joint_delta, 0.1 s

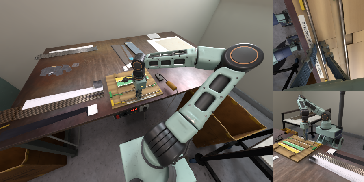R joints 74 60 96 131 -64 75 144, 370 -26 837, 1 0 -100, 100 3 1, 15. Torso joints 237. Base. Head -18 50. Camera -7 111 1369, 61 -20 -77, -31 -95 0

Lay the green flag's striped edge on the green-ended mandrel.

R505497529484522525490500 B500500500
